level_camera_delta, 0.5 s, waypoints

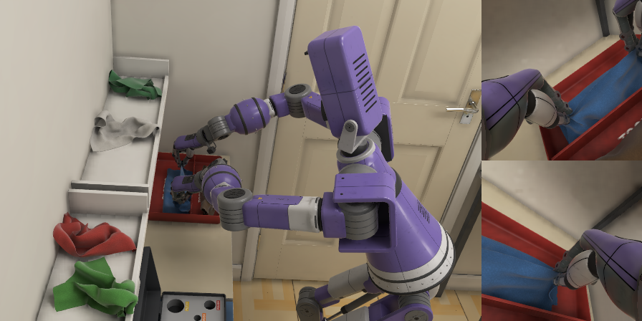R -99 1238 1642, -11 99 11, -97 -13 18, 0, tips 15 39 125, 24 49 125, 8 50 126, -10 43 56. L -84 1247 1452, -11 98 16, 97 14 -18, 0, tips 15 -41 125, 25 -49 125, 7 -46 125, -10 -43 56. Base. Camera 1305, 6 59 80, 100 -9 0

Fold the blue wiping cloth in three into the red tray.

R481515499t501521492i497490496m497490495r500499501 L485512499498500497500t502480492i496510496m498507496r500500500 B500500500
